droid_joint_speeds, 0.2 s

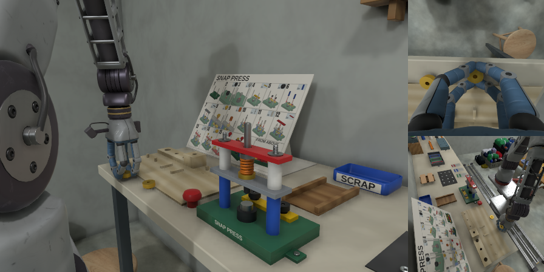R joints -55 34 114 0 33 -38, 588 411 838, 0 0 -100, -6 100 0, 0, tips 20 -6 144, 18 6 145, -18 5 144, -18 -9 145. Torso joints 374. Camera 325 -316 1104, 57 79 -22, 81 -59 -2

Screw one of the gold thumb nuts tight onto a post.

[0.12, -0.27, 0.15, 0.00, 0.12, -0.21, 1.00, 0.000, 0.000, 0.000, 0.000, 0.000, 0.000, 0.000, 0.000, 0.000, 0.000, 0.000, 0.000, 0.000]
